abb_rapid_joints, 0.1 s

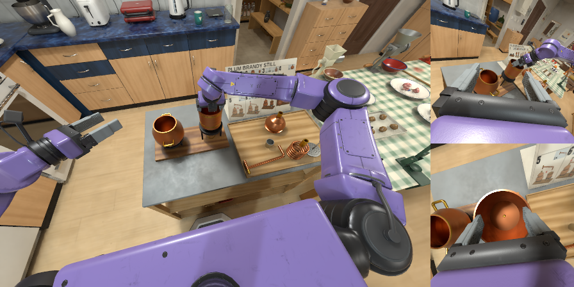R joints 99 35 83 99 45 92 44, 588 -105 992, 44 -3 -90, -7 -100 0, 86. L joints 138 111 49 139 101 33 -19, 463 229 1129, 69 -70 -19, -65 -72 24, 94. Torso joints 747. Base. Camera 118 -16 1448, 52 -12 -84, -23 -97 0
T_ROB_R: MoveAbsJ [98.6,34.5,82.8,99.0,44.7,92.2,43.7], vmax, fine, tool0;
T_ROB_R: g_MoveTo 85.6;
T_ROB_L: MoveAbsJ [137.8,110.7,49.0,138.7,100.9,32.7,-19.5], vmax, fine, tool0;
T_ROB_L: g_MoveTo 94.0;
Set_torso [746.6];
Set_base [0.0,0.0,0.0];

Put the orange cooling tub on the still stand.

T_ROB_R: MoveAbsJ [98.4,34.3,82.2,99.3,43.8,92.1,44.4], vmax, fine, tool0;
T_ROB_R: g_MoveTo 93.5;
T_ROB_L: MoveAbsJ [137.8,110.9,49.1,138.8,100.9,32.8,-19.6], vmax, fine, tool0;
